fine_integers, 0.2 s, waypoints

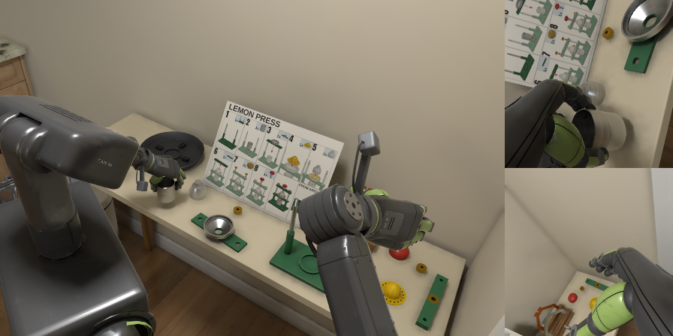R 508 -186 502, 60 61 -51, 65 -75 -13, 96, tips 15 -12 123, 21 106 124, 4 106 125, -13 107 122, -28 104 102. L 379 481 82, 7 31 -95, -97 23 1, 51, tips 15 -10 124, 24 -75 125, 6 -75 125, -10 -41 57, -21 -41 52. Base. Camera 1 -488 977, 46 64 -62, 84 -54 7
50805,-18633,50199,-22768,-7604,-12124,9600,1494,-1202,12307,2112,10563,12425,394,10632,12533,-1255,10666,12163,-2815,10435,10224,37878,48053,8231,-17848,22565,2993,5064,1546,-970,12441,2350,-7525,12529,615,-7541,12545,-1015,-4134,5701,-2148,-4084,5154,0,0,0

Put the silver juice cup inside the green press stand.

50800,-18630,50204,-22751,-7607,-12138,9600,1492,-1200,12307,2113,10562,12425,393,10631,12533,-1256,10666,12164,-2816,10434,10224,39459,43597,8699,-17952,22528,3000,3589,1657,-2984,12181,2256,-6615,12364,590,-6421,12249,-1052,-4163,5675,-2113,-4102,5125,1,1,1
